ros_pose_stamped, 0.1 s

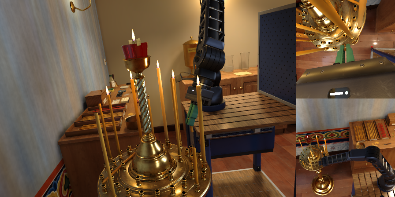R 398 595 192, 41 19 -89, 19 -97 -12, 7. Camera 508 1255 478, 3 -96 -27, -99 0 -14
pose: {position: {x: 0.3982, y: 0.5953, z: 0.1915}, orientation: {x: -0.969, y: -0.082, z: -0.219, w: 0.081}}
gripper: {position: 0.0067}

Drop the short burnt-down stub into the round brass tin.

pose: {position: {x: 0.4089, y: 0.5404, z: 0.1920}, orientation: {x: -0.974, y: -0.055, z: -0.186, w: 0.117}}
gripper: {position: 0.0005}
